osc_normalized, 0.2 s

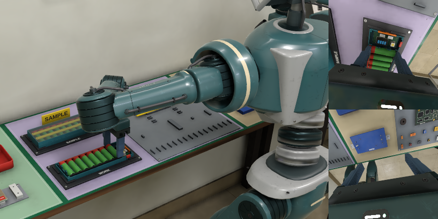R 313 -321 221, -1 -1 -100, -1 -100 1, 110. L 333 353 34, 0 0 -100, -100 1 0, 63. Base. Camera -739 1025 934, 67 -54 -52, -60 -80 5

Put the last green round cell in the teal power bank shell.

[0.000, 0.000, 0.000, 0.000, 0.000, 0.000, -1.00, 0.006, 0.000, -0.009, 0.000, 0.000, 0.000, 0.04, 0.000, 0.000, 0.000]
